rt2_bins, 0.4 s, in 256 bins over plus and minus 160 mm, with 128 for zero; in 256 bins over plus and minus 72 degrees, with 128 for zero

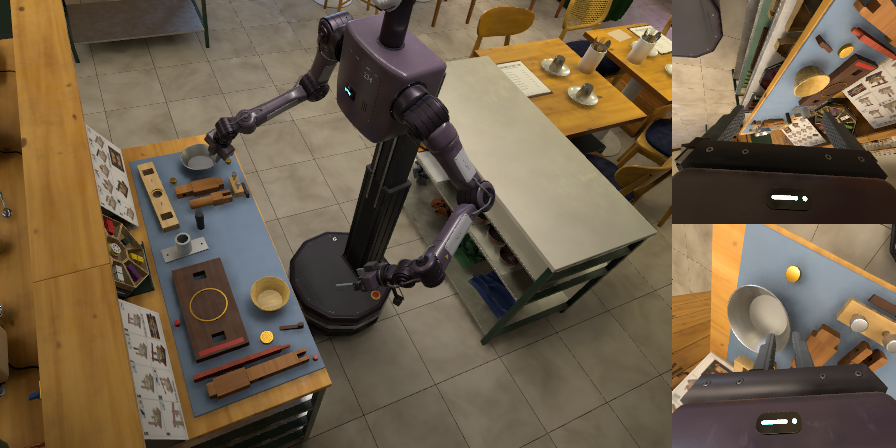R 442 -411 117, 14 -36 -92, -33 86 -38, 23. L 312 350 210, 42 -58 -70, 91 27 32, 110. Base. Camera 907 881 1490, -41 -46 -79, -84 53 13

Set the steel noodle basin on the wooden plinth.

0 134 117 82 127 128 129 201 128 128 128 128 128 128 0 128 128 128
